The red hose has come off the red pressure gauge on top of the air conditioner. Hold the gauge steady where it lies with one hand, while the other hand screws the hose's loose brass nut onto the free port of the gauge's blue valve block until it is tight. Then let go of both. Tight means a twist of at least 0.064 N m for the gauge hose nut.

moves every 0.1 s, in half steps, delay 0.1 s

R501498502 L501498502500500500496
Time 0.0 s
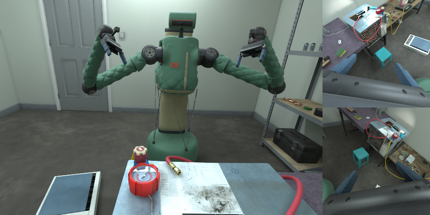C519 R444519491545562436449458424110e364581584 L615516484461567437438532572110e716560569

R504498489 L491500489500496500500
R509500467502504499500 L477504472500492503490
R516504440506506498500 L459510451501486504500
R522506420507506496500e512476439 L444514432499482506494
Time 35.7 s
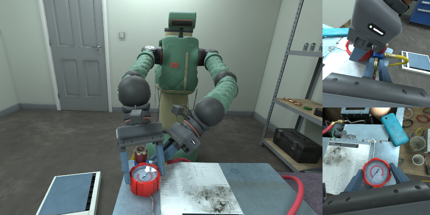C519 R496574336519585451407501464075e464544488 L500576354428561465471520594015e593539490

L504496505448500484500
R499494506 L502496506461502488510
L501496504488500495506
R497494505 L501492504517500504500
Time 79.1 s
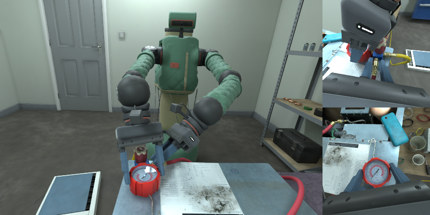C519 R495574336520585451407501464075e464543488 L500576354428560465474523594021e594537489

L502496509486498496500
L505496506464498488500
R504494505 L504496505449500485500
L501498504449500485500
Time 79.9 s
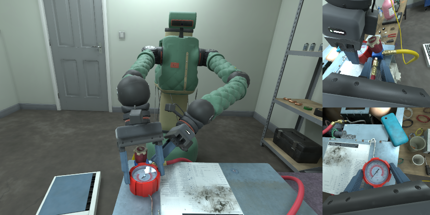C519 R495574336520585451407501464075e465543488 L500576355433552446477554581021e608539489

L503490503547500513500
L504492505547500513500
L502494509535500510500
L505496512521500506479
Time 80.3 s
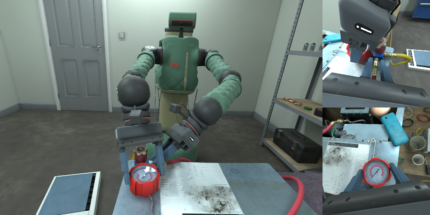C519 R495574336520585451407501464075e464543488 L500576354429560464474524593022e594536489

hold
L506492508493498498500
R501494504 L504494507483498496500
L504494507482500494500
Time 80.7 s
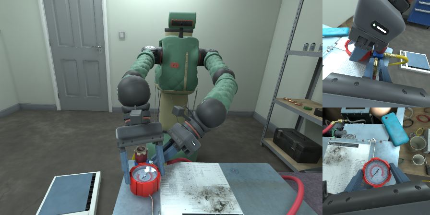C519 R496574336520585451407501463075e464543488 L500576354427561469473517595015e589536489

L502494509489500496500
hold
hold
hold
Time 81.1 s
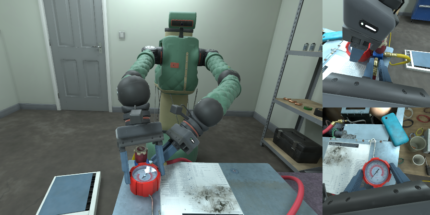C519 R496574336520585451407501463075e464543488 L500577354429560464473524593015e595537489

hold
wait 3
L501492507493500498500
L501494507490500498500
L504494507490502498500
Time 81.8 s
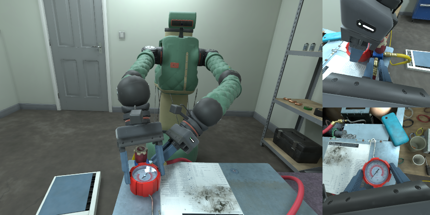C519 R496574336520585451407501463075e464543488 L500577354429560462473527592015e596537489

L502492506493502498500
L502492506496500498500
hold
R501494504 L501492507
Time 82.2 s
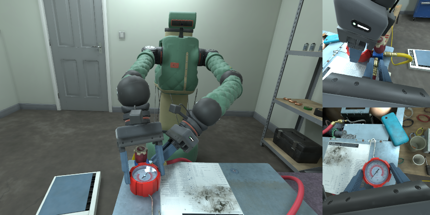C519 R495574336520585451407501464075e464543488 L500577354430559460474531592015e598538489

hold
hold
L502492506
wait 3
L502492506500500500510
L502492506500500500506
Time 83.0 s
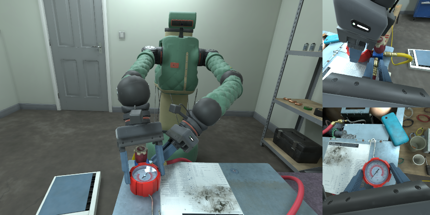C519 R496574336520585451407501464075e464543488 L500577354430559460474531592015e598538489

hold
hold
hold
hold
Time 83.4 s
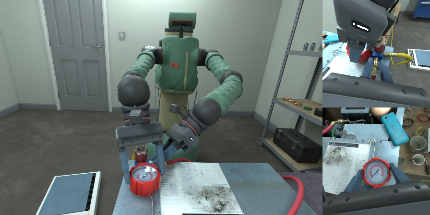C519 R496574336520585451407501464075e464543488 L500576354430559461474530592021e598538489

hold
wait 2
L502494506
hold
hold
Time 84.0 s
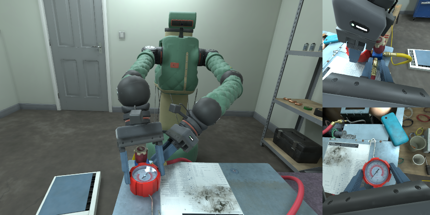C519 R496574336520585451407501464075e464543488 L500576354430559461474531592021e598538489

L511488507
R501494504498500501515 L519480513497500500506
L531468519
R502492506498500501521 L539460522497500500515
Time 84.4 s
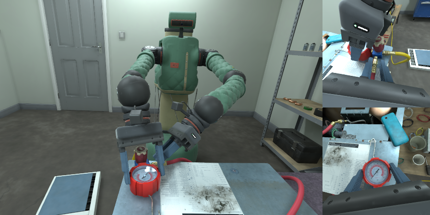C519 R496574336520585451407501464075e464543488 L501575355430559460474531591021e602537489

R500486510 L544450528496500498500
R497480515 L549442535496500498509
R491466520 L552436535494500499500
R488454526 L549438535494500499505
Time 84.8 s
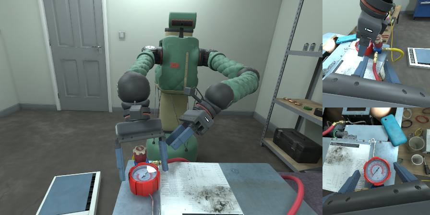C519 R495571337519585451407500464096e462544488 L512564362430558458474534590045e620533490

R480444529 L539452528496502498500
R471438531 L527464520496502498500
R467436532 L515482511
R467438532500500500500 L504492505500500500500
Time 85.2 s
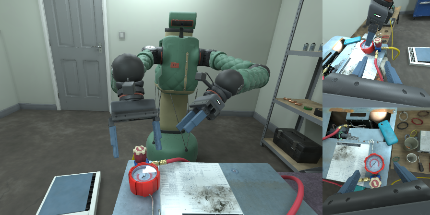C519 R489559343519585451407500464096e453546490 L519555366431557456475538589050e634528492

R472448526
R481462518
R490478510 L504496502
hold
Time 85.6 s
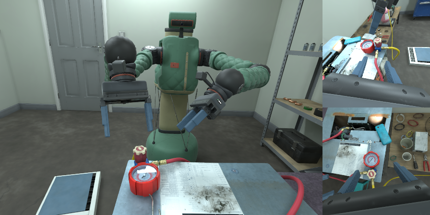C519 R484550348519585451407500464096e445545491 L520555366431557456475538589050e634528493

hold
R503496503
L501496504
hold
hold
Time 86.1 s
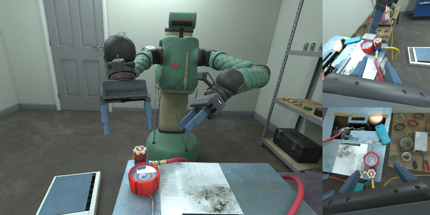C519 R484549348519585451407500464096e445545492 L520555366431557456475538589050e634528493

hold
hold
hold
hold
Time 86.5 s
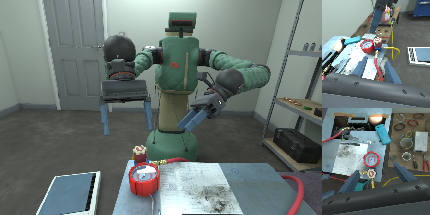C519 R484549348519585451407500464096e445545492 L520555367431557456475538589050e634528493

hold
hold
hold
hold
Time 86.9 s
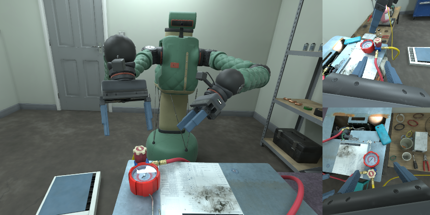C519 R484549348519585451407500464096e445545492 L520555367431557456475538589050e634528493

done
